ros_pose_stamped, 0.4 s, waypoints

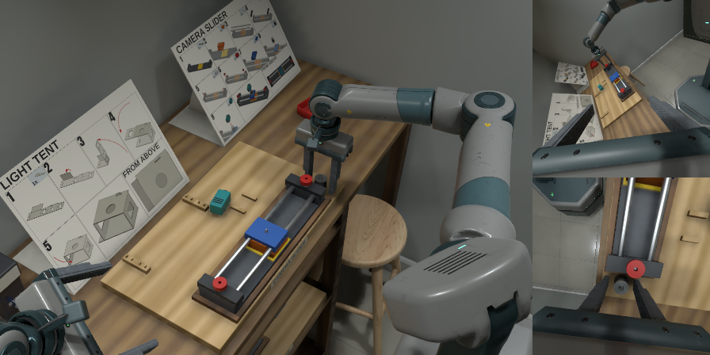R 462 -655 847, 0 0 -100, 99 -10 0, 56. L 528 16 1153, -8 -78 -62, -81 41 -41, 128. Base. Camera 92 439 1983, 31 -65 -70, -90 -43 0
right_pose: {position: {x: 0.4622, y: -0.6549, z: 0.8469}, orientation: {x: 0.743, y: 0.670, z: -0.002, w: 0.001}}
right_gripper: {position: 0.0559}
left_pose: {position: {x: 0.5284, y: 0.0164, z: 1.1527}, orientation: {x: 0.397, y: -0.808, z: 0.368, w: 0.232}}
left_gripper: {position: 0.1280}
base: {forward: 0.0000, left: 0.0000, turn_left: 0.000}

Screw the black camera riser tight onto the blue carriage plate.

right_pose: {position: {x: 0.4625, y: -0.6544, z: 0.8414}, orientation: {x: 0.743, y: 0.670, z: -0.001, w: 0.001}}
left_pose: {position: {x: 0.5285, y: 0.0167, z: 1.1527}, orientation: {x: 0.397, y: -0.808, z: 0.368, w: 0.232}}
